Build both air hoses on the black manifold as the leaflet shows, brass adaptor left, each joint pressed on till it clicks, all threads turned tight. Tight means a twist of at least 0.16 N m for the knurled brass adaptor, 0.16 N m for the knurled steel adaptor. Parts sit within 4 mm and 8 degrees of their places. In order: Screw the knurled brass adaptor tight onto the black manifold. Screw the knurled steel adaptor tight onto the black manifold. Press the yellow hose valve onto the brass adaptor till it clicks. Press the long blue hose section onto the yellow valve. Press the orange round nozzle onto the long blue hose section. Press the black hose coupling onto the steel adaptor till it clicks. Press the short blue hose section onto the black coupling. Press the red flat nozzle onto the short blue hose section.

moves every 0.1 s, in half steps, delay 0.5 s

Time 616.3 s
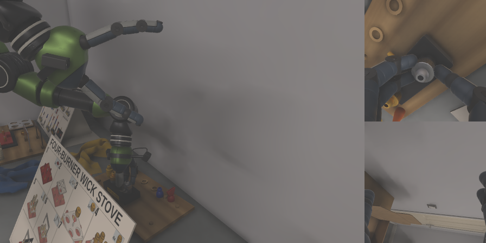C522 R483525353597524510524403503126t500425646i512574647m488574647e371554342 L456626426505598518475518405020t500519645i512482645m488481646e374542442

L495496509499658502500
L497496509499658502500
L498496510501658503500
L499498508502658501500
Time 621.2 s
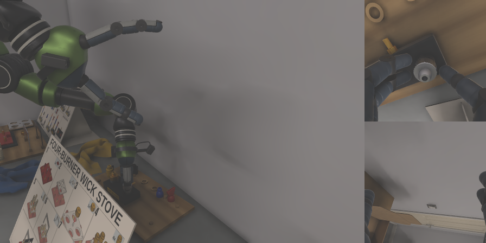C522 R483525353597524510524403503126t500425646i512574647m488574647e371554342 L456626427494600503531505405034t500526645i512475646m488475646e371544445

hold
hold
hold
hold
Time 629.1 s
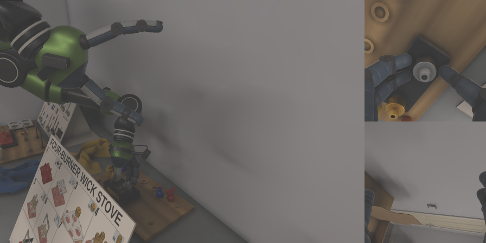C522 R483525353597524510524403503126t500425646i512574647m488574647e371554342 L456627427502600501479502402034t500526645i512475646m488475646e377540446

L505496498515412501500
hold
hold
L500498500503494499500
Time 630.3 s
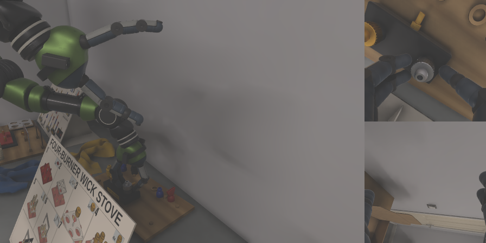C522 R483525353597524510524403503126t500425646i512574647m488574647e371554342 L457627426484598506593517467034t500526645i512475646m488475646e366547441

L496500499500552500500t500496500m500500501
L495498496499586502500t500499500i500501500m500501500
L495498496499618502500t500496498i500504498m500504498
L493498495499640502500t500492497i500506497m500507497
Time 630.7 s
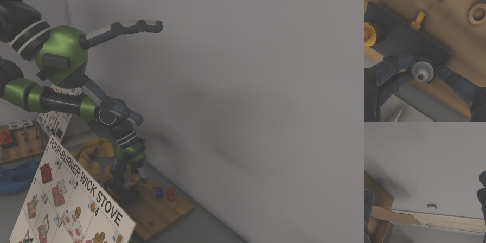C522 R483525353597524510524403503126t500425646i512574647m488574647e371554342 L457627426484598507592517465026t500522645i512479646m488479647e366547441

L491498495498652499500t500493497i500505498m500505498
L491498497496656499500t500492498m500505499
L490498498496658501500t500491497i500505498
L489498500497658501500t500490497i500507498m500507498
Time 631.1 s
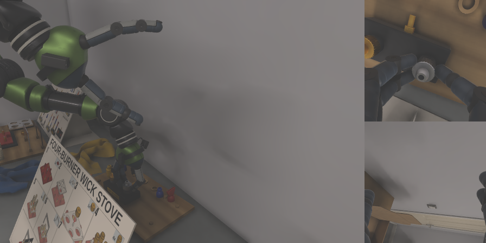C522 R483525353597524510524403503126t500425646i512574647m488574647e371554342 L456627426485598510582518446022t500520646i512481647m488480647e367547441

L489498500497658501500t500489496
L490498503499658502500
L490496505499658504500i500508497
L492496505499658504500m500508497
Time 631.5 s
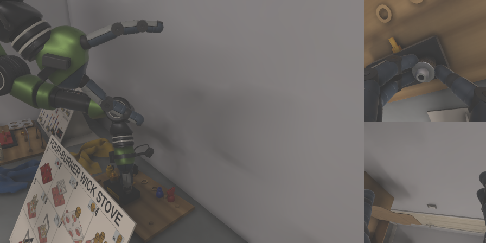C522 R483525353597524510524403503126t500425646i512574647m488574647e371554342 L456627426498598519513519403020t500520645i512482646m488482646e371544442

L492496505499656504500
L493496508499656502500
L495496509501656503500
L495496509501658503500
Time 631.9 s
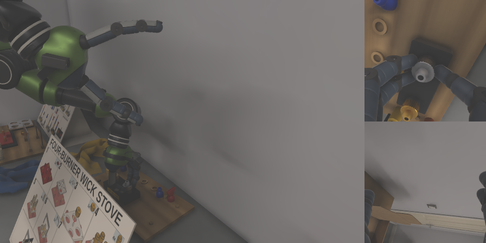C522 R483525353597524510524403503126t500425646i512574647m488574647e371554342 L455627426513598514436519425020t500519645i512482646m488482646e378539441

L497496508501658503500
L499496508502658501500
L500496506502658501500
L502496507502658501500
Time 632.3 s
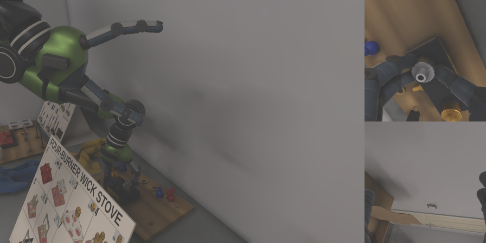C522 R483525353597524510524403503126t500425646i512574647m488574647e371554342 L455627427518598500402518497020t500519645i512482646m488482646e383535439

L502496505502658501500
L503498503502656501500
L503498503503656499500
L504498501501656498500
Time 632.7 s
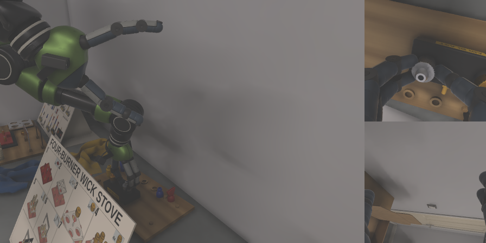C522 R483525353597524510524403503126t500425646i512574647m488574647e371554342 L455627427512598487431518570020t500519645i512482646m488482646e382535437

L502496501501650498500
L502496501501612498500
hold
L499496502501530496500
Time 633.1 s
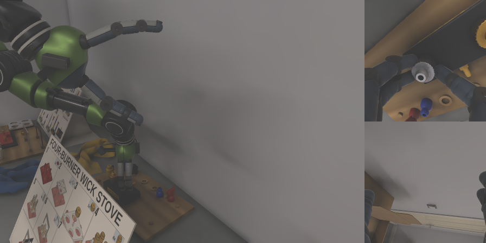C522 R483525353597524510524403503126t500425646i512574647m488574647e371554342 L456627427500598482495518598020t500519645i512482646m488482646e376540436

L499496502501510498500
hold
hold
L497496503498498493500t500493497i500506498m500506498
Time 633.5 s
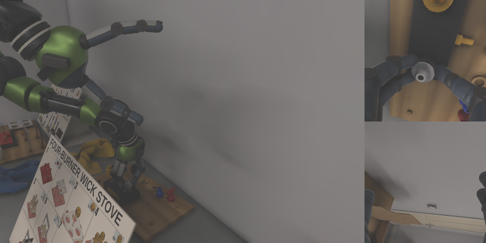C522 R483525353597524510524403503126t500425646i512574647m488574647e371554342 L456627427487598488569518570020t500519644i512482646m488482646e370544438

L497496503498494489500t500498499i500502499m500502499
L495496502499480485500t500501500i500499500m500499500
L495496502500460487500t500503500i500498500m500498500
L493498502503424492500t500504500i500497500m500498500
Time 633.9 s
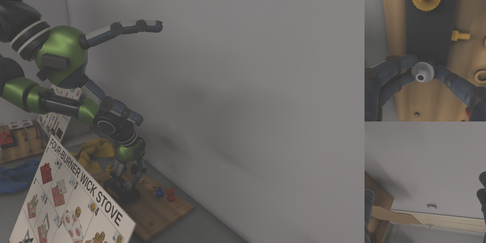C522 R483525353597524510524403503126t500425646i512574647m488574647e371554342 L456627427487599489575517564020t500519644i512482646m488482646e369545438

L493498502503388497500t500504500i500496500m500497500
L491500501503362499500i500497500
L493498502502348501500m500497500
L490498503497344501500t500502501i500498500
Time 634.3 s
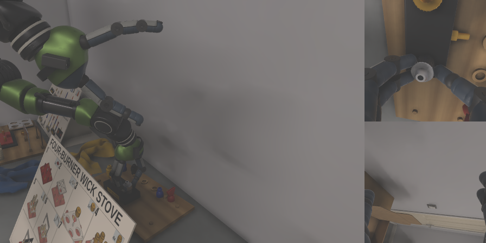C522 R483525353597524510524403503126t500425646i512574647m488574647e371554342 L456627427492599488572514568022t500519644i512480646m488480646e366547438

L490496503496342501500t500502501
L489498502491342501500
L491498501487342502500
L491498501483342506500t500501500
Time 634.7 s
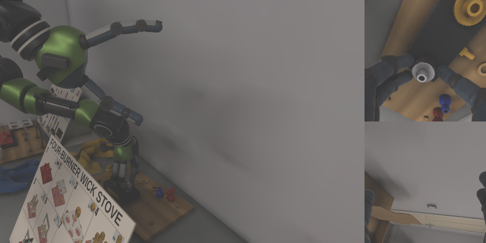C522 R483525353597524510524403503126t500425646i512574647m488574647e371554342 L456627427502599487525512596029t500523644i512477646m488477647e368545437

L494496500481342510500
L494496498480342514500
L494496498480344514500
L497496497483344517500
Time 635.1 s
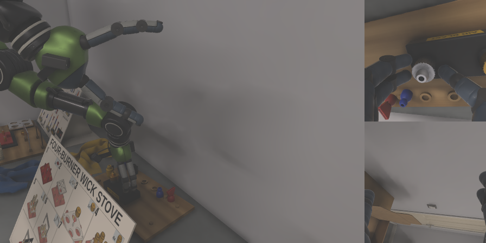C522 R483525353597524510524403503126t500425646i512574647m488574647e371554342 L455627427513599489446516583033t500525645i512475646m488475647e377539435

L497496497484342522500
L499496497487342523500
L501496498489342524500
L501496498494342523500
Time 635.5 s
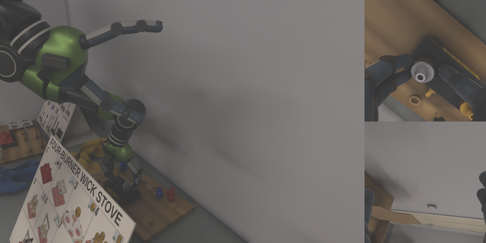C522 R483525353597524510524403503126t500425646i512574647m488574647e371554342 L455627427517598492403518514034t500526645i512475646m488475647e384534438

L503496497496340522500
L501498496501340520500
L501498496506340517500
L501498498512340515500
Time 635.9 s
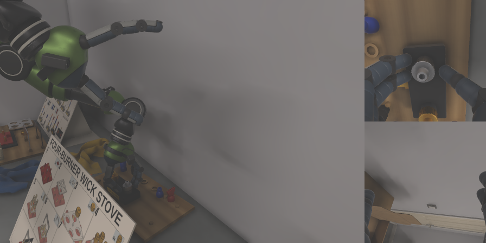C522 R483525353597524510524403503126t500425646i512574647m488574647e371554342 L455627426511599498423507436034t500526645i512475646m488475647e384534443

L503498499515342512500
L504498499520348509500
L505498498521356506500
L505498498518388502500
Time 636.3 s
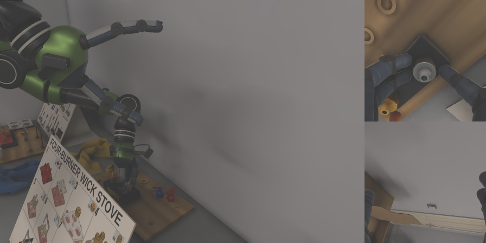C522 R483525353597524510524403503126t500425646i512574647m488574647e371554342 L456627426501600501485502401034t500526645i512475646m488475647e377540446

L505496498513430498500
L503498499507466498500
L500498500
hold
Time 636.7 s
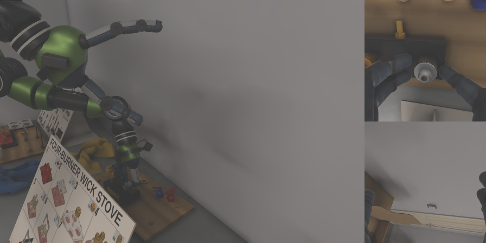C522 R483525353597524510524403503126t500425646i512574647m488574647e371554342 L456627427488599505563511423034t500526645i512475646m488475647e368546444

hold
hold
Lt500499500i500501500m500502500
L496498499500502500500t500495500i500504500m500505500
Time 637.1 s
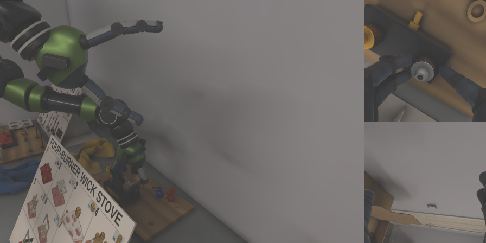C522 R483525353597524510524403503126t500425646i512574647m488574647e371554342 L457627426484598506591517462034t500526645i512475646m488475647e366547441

L496498499500506500500
L496498499500514500500t500495500i500504500m500505500
L496498499500532500500t500495500i500504500m500505500
L496498499500552500500t500495500i500504500m500505500
L496498499500586500500t500499500i500499500m500501500
L494498498500616500500t500496498i500503499m500503499
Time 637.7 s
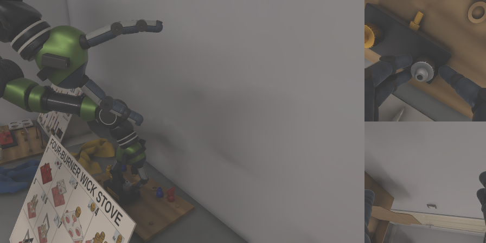C522 R483525353597524510524403503126t500425646i512574647m488574647e371554342 L457627426484598507591517463031t500525645i512476646m488477647e366547441

L492498497497640501500t500492497i500506498m500506498
L492498497497652501500t500488495i500509497m500508496
L492498497497656501500i500507498m500508497
L492498499496656501500t500488496i500507498m500508497
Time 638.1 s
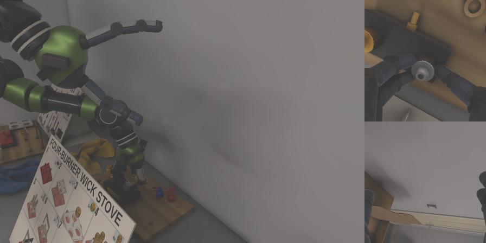C522 R483525353597524510524403503126t500425646i512574647m488574647e371554342 L456627426485598509586518452022t500520646i512480647m488481647e366547441

L491496501496656501500
L491496501497656501500i500508498
L490496503499656502500
L492496504499658502500
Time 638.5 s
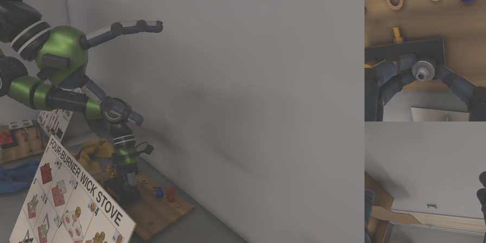C522 R483525353597524510524403503126t500425646i512574647m488574647e371554342 L456627426493598517539519410020t500519645i512481646m488483646e370545442

L492496505499658502500
L494496506501658503500
L494496506501656503500
L495496507501656503500
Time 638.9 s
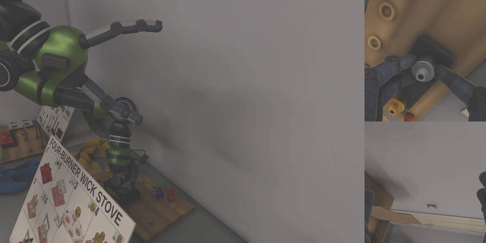C522 R483525353597524510524403503126t500425646i512574647m488574647e371554342 L455627426508598516460518410020t500518645i512481646m488483646e376540441

L497496508501656503500
L498496506504658501500
L498496506504658501500
L500498506504658499500
